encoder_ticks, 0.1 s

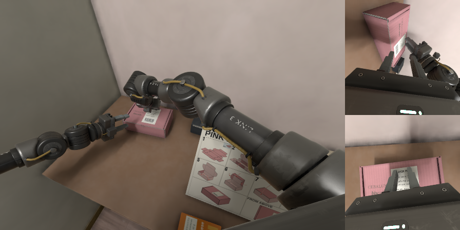R joints 87 -15 -117 34 -64 -13 -13, 732 -38 100, 51 -21 -83, -38 -92 1, 26. L joints 64 44 -90 100 -4 -9 -20, 625 103 140, 56 -74 -37, 22 -29 93, 45. Torso joints 757. Base. Camera 130 -17 654, 68 -15 -72, -22 -98 0
3033,1872,712,2439,1320,1899,1895,26,2771,2543,1023,3189,1998,1947,1817,45,757,0,0,2048

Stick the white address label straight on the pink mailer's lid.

3050,1891,742,2551,1277,1850,1972,26,2842,2584,1016,3218,1890,1947,1882,60,756,0,0,2048
